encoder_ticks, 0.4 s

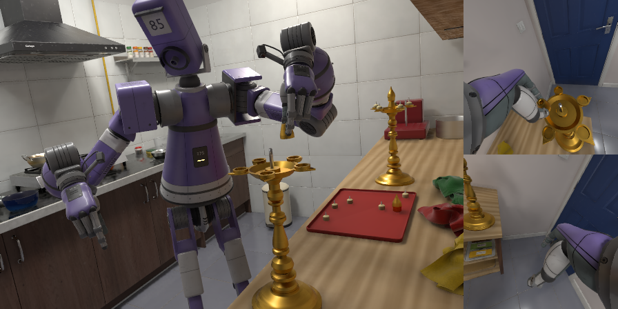R joints 7 42 26 126 59 -85 16, 381 -331 194, 0 26 -97, 100 0 0, 52, tips 15 1 125, 15 93 126, 6 44 75, -10 40 66. L joints 86 23 -32 90 56 -98 31, 565 79 400, -6 -24 -97, -96 27 -1, 9, tips 15 -29 124, 15 -62 125, 7 -44 63, -10 -42 56. Torso joints 503. Base. Camera 1231 -257 505, -94 29 -19, 32 94 -12
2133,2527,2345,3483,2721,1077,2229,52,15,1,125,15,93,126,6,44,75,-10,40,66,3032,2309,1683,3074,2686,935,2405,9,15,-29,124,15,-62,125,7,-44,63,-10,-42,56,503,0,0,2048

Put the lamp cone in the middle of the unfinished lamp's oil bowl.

2133,2527,2345,3483,2721,1077,2229,53,15,0,125,15,93,126,6,43,75,-10,40,65,3038,2301,1682,3064,2684,941,2399,0,19,-63,108,22,-30,108,7,-44,63,-10,-42,56,503,0,0,2048
